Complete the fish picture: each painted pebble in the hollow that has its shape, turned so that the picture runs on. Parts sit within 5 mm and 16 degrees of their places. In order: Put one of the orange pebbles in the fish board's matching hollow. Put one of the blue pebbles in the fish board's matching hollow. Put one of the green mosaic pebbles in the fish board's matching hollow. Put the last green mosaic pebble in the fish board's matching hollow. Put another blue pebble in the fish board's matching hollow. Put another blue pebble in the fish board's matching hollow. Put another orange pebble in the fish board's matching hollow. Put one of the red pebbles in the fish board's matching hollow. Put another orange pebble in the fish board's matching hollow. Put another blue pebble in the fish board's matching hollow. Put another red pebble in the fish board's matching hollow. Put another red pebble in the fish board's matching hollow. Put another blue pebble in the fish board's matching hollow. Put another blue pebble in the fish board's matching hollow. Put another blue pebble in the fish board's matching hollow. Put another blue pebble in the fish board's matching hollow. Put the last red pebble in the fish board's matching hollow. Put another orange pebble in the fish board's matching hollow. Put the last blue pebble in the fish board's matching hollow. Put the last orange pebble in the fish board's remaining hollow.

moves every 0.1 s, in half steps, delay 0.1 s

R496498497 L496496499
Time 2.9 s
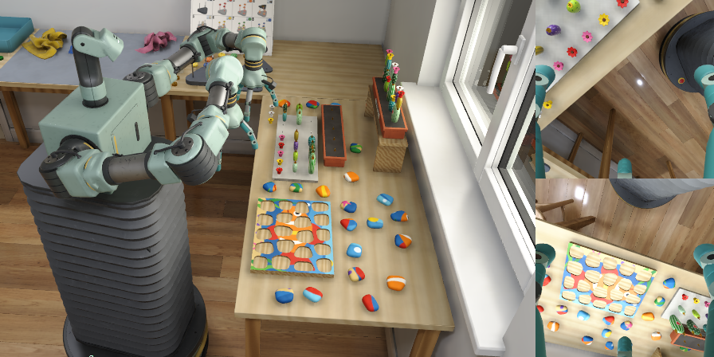C539 R474714546500600500525500597142t500418647i571541647m429541647e458674480 L492736642500600500475500403142t500582647i571459647m429459647e446700690

R504506499500502500500
R512518500500504500500
R532542502500510500500 L498498498
R550566503500514500500
R566584504500518500500
R573594504500520498500
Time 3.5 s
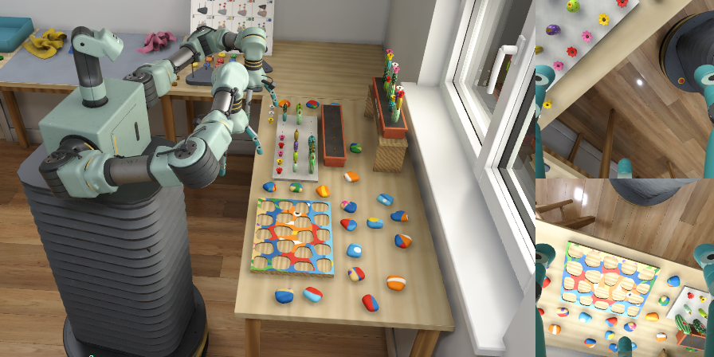C539 R479720547500600500529500596142t500418647i571541647m429541647e460678481 L491736642500600500475500403142t500582647i571459647m429459647e446700690

R564584504500518498500
R548564503500516498500
R528538501
hold
R502504498
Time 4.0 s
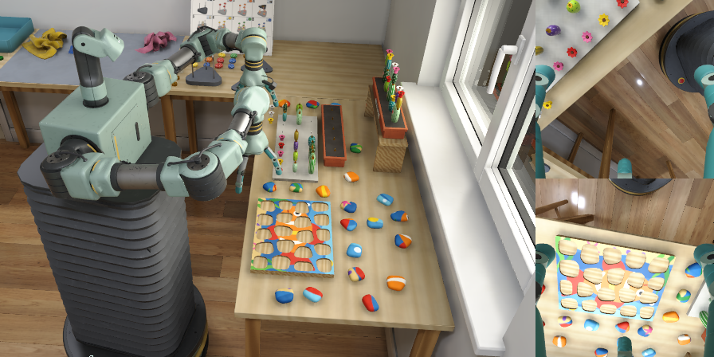C539 R492736548500600500541500591142t500418647i571541647m429541647e463689484 L492736642500600500475500403142t500582647i571459647m429459647e446700690

hold
hold
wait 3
R494496497
hold
R494494497
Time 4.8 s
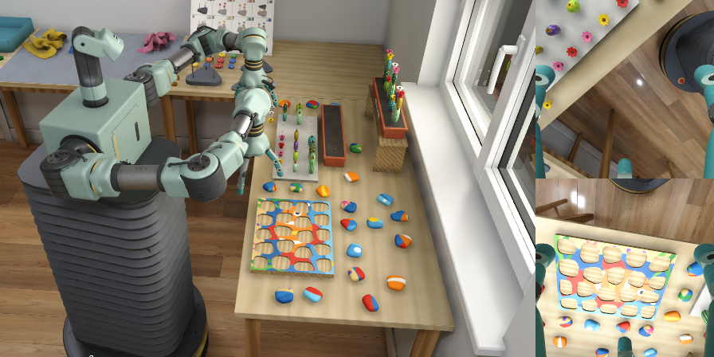C539 R492737548500600500541500591142t500418647i571541647m429541647e463689484 L492736642500600500475500403142t500582647i571459647m429459647e446700690

hold
R496496499
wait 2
R485498483 L508488489t500492500i493504500m507504500
R470496464 L523482478500498498500t500488500i489506500m511506500
R446492429 L551494455t500489500i490506500m510506500
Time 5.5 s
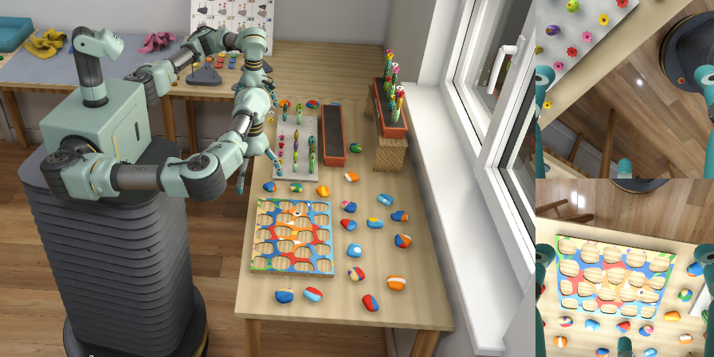C539 R491737547500600500541500591142t500418647i571541647m429541647e463689484 L492736642500600500475500403142t500581647i570460647m430460647e446700690

R429490401 L577514435500496498500t500491500i491505500m509505500
R414490382 L594538420500494500500t500494500i490506500m510506500
R408490375 L601552417500494500500t500495500i490506500m510506500
R404490374 L599562419500494500500t500495500i491506500m509506500
R403488376 L596568421500494498500t500493500i490506500m510506500
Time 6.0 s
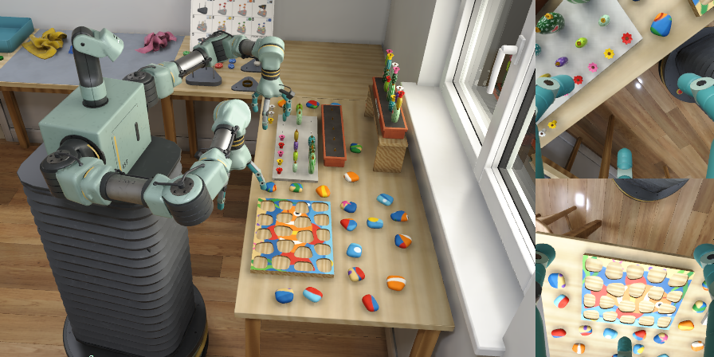C539 R478735528501600500541500591142t500418647i571541647m429541647e455690462 L508740629500600500478500402109t500565647i553469647m447469647e462700679

R403488376 L596572423500494498500t500492500i490506500m510506500
R403488376 L596574423500494498500t500492500i490505500m510505500
R406488374 L596574424500494498500t500492500i490506500m510506500
R406488374 L594576424500494498500t500492500i491505500m509505500
R406490374 L591580426500494498500t500491500i495503500m505503500
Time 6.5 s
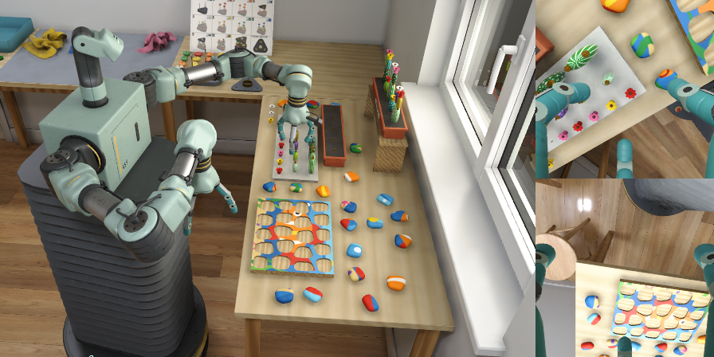C539 R458733501501600500541500591142t500418647i571541647m429541647e435691437 L529755613499600500483500402081t500555647i540477647m460477647e478707660

R406490374 L589584427t500491500i496502500m504502500e549552383
R405490376 L584590432500496498500t500489500
R405488376 L577592439500496498500t500493499i489506497m511506497
R405490378 L557580456t500497500i499500500m501500500
R410490383 L536562472t500498500
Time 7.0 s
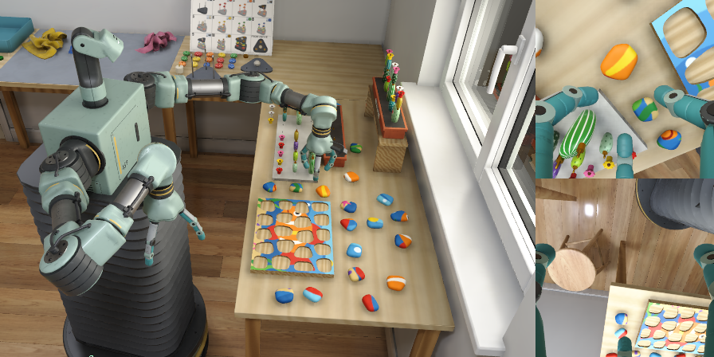C539 R439732475501600500541500591142t500418647i571541647m429541647e402692418 L548774598499600500486500401060t500540647i532482647m468482647e489717636

R424492406 L516536489499498496500t500498500
R444492432 L505516497
R468494463 L500504502i501500500m499500500
hold
L499498504500500500500
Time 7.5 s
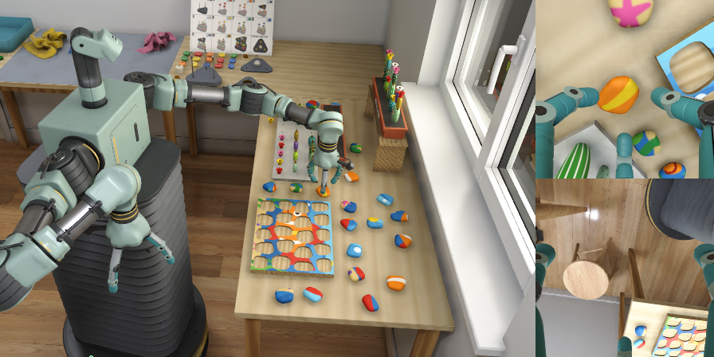C539 R424730455500600501541499591142t500418647i571541647m429541647e374696413 L553783594500600500487500401060t500538647i532481647m468481647e491721628

hold
L498496502
hold
hold
hold
R501496504 L495494503
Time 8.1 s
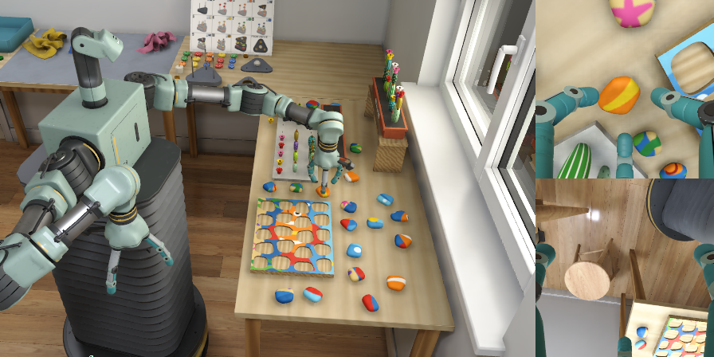C539 R424730455500600500541500591142t500418647i571541647m429541647e373696413 L553783594500600500487500401060t500538647i533481647m467481647e491721628

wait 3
R497498504
hold
hold
L498500502
L499504504
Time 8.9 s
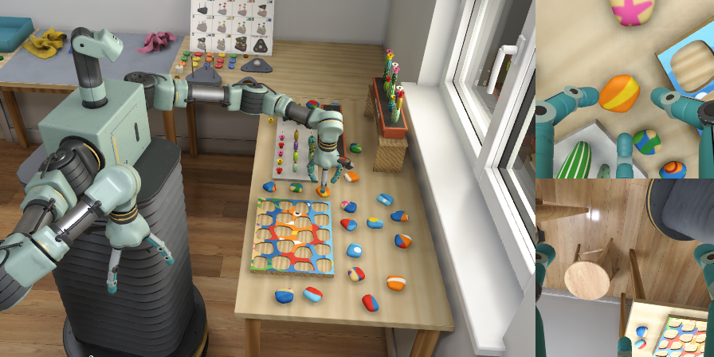C539 R425730455500600500541500591142t500418647i571541647m429541647e374696413 L553782594500600500487500401060t500538647i533481647m467481647e490721628

L499508504
L499510504
L499512504
L499512504
L497512504
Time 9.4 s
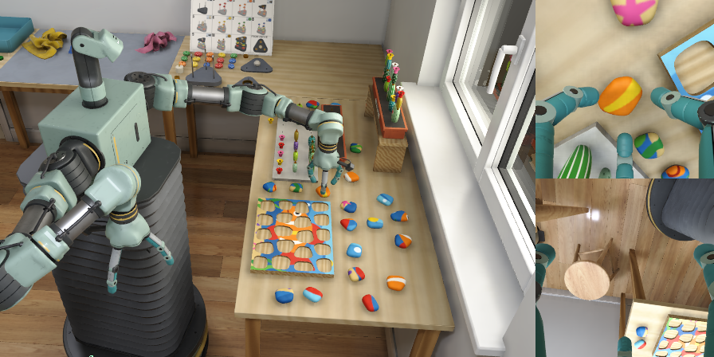C539 R425730455500600500541500591142t500418647i571541647m429541647e374696413 L553784595500600500487500401060t500538647i533481647m467481647e490722628

L498512502
L498512502
L498512502
L497512504
L497512504
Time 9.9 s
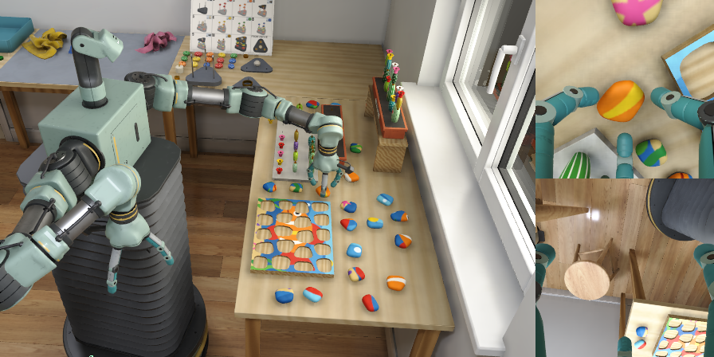C539 R424730455500600500541500591142t500418647i571541647m429541647e374696413 L553787595500600500487500401060t500538647i533481647m467481647e490723627

L498512502
L498512502
L498512502
L498512502
hold
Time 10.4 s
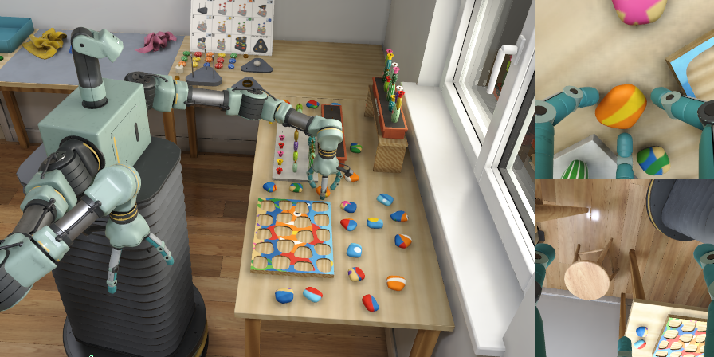C539 R424730455500600500541500591142t500418647i571541647m429541647e374696413 L553790595500600500487500401060t500538647i533481647m467481647e490725627

hold
hold
hold
Lt500493500i493504500m507504500
Lt500496500i498501500m502501500
Lt500495499i493504498m507504498
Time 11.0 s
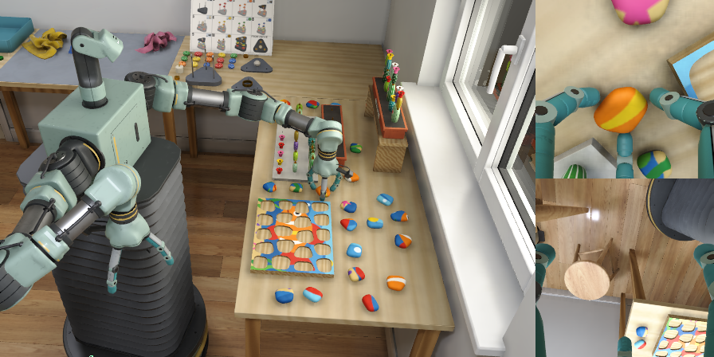C539 R424730455500600500541500591142t500418647i571541647m429541647e374696413 L553792595500600500487500401054t500535647i530483647m470483647e490726626

L498498502t500495500i495503500m505503500
hold
Lt500501500i499500500m501500500
Lt500497499i494503498m506503498
Lt500492497i489506495m511506495
Lt500489496i486508494m514508494
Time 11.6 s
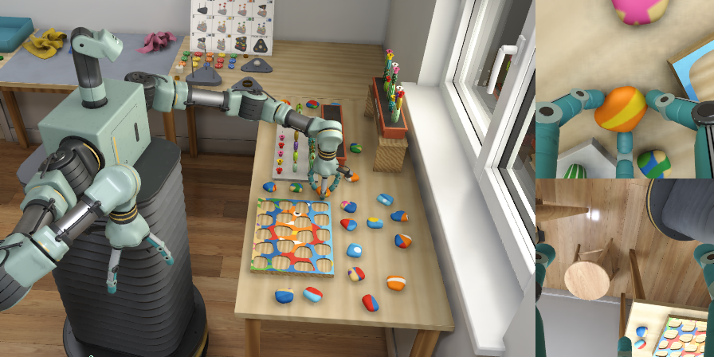C539 R424730455500600500541500591142t500418647i571541647m429541647e374696413 L553792595500600500487500401048t500532647i527484647m473484647e490725626

hold
L496490501m513507495
L496472501t500491497
L486454487500492500500
L466440455500472500500
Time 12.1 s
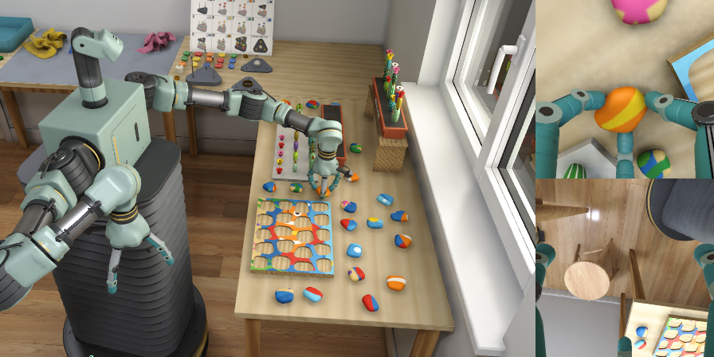C539 R425730455500600500541500591142t500418647i571541647m429541647e374696413 L553791595500600500487500401045t500531646i526485646m473485646e490725627

L443442422500450500500
L428452399500434500500
L418464387500426500500
L414474382500424500500e505504462
L414482382500422500500e507502451
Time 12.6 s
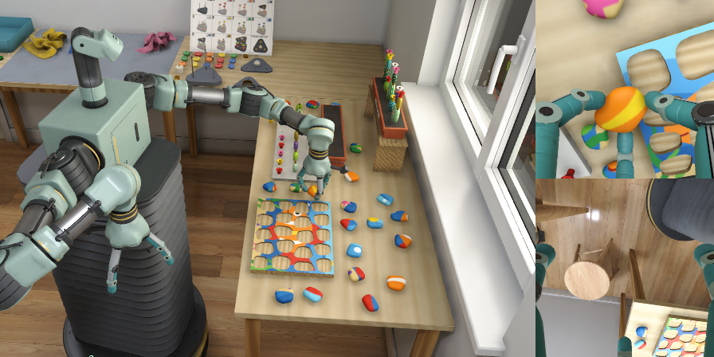C539 R424730455500600500541500591142t500418647i571541647m429541647e374696413 L542780579500600500521500402045t500531646i526485646m473485646e490723627

L414486382498422500500e509498443
L414490382498422500500e508498434
L414496384498422502500e506504426
L424504396500432502500e502510425
L442512422500446502500e499510441
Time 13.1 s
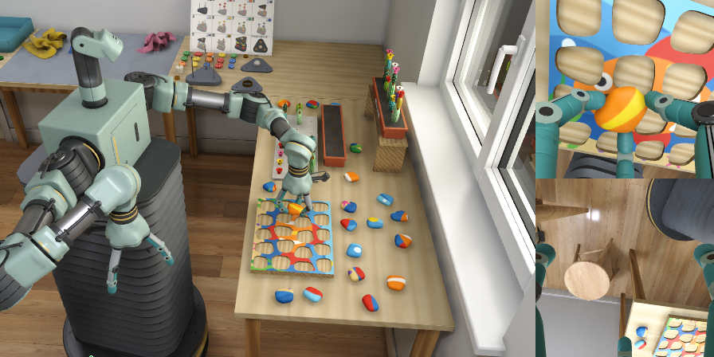C539 R424730455500600500541500591142t500418647i571541647m429541647e374696413 L525778554500600500570500428045t500531646i526485646m473485646e492723616

L462516452500466500500e498512459
L482510478e498506479
L493502495498494500500e500502490
hold
Lm514506495
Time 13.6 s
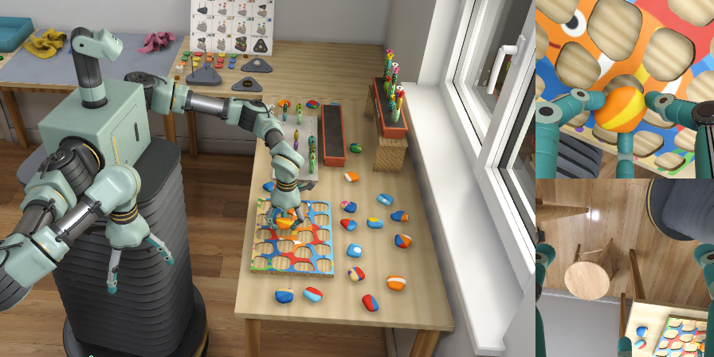C539 R425730455500600500541500591142t500418647i571541647m429541647e374695413 L517781542500600501586500448045t500531646i526485646m473485646e492724608

hold
L498498502
L498502502
L497506504500502500500
L497510504
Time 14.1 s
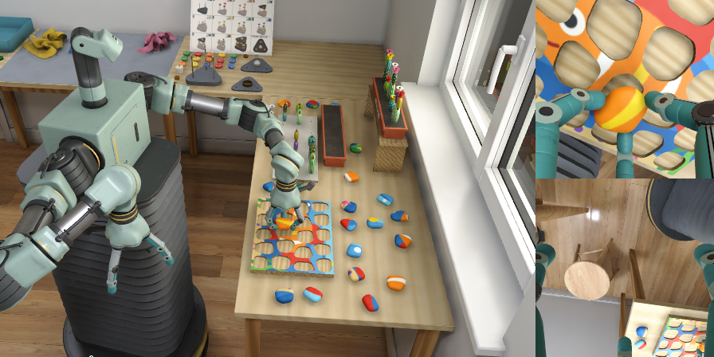C539 R424730455500600500541500591142t500418647i571541647m429541647e374695413 L517781542500600500586500448045t500531646i526485646m474485646e492724608

L499512504500504500500
L499512504
L497512504
L498512502
L498512502
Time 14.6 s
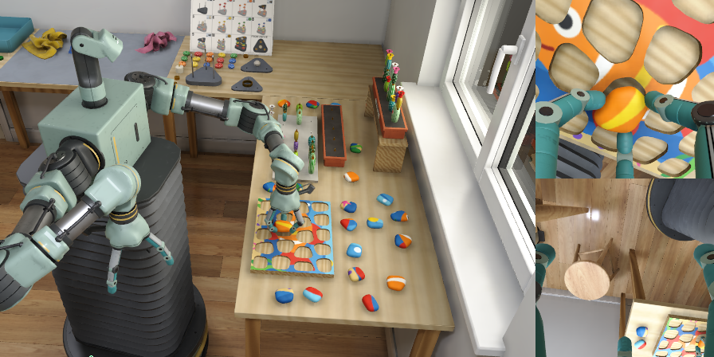C539 R424730455500600500541500591142t500418647i571541647m429541647e374695413 L517784543500600500585500447045t500531646i526485646m474485646e491726608

L500512502
L497510504
L497508504
hold
hold
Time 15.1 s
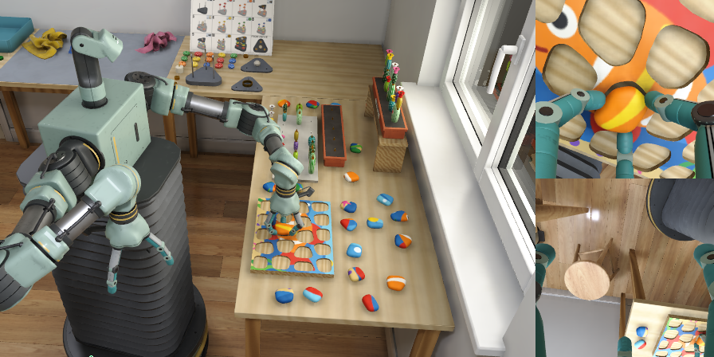C539 R424730455500600500541500591142t500418647i571541647m429541647e374695413 L517787543500600500585500447045t500531646i526485646m474485646e491728608

hold
Lt500492498i488506496m512506496
Lt500496499i495503498m506503498
L500496502t500501500i501500500m499500500
L499484506t500502500i501499500m499499500
L498466512500498500500t500501500m499499500
L491456545500486500500
L483456590500472500500i502499500m498499500
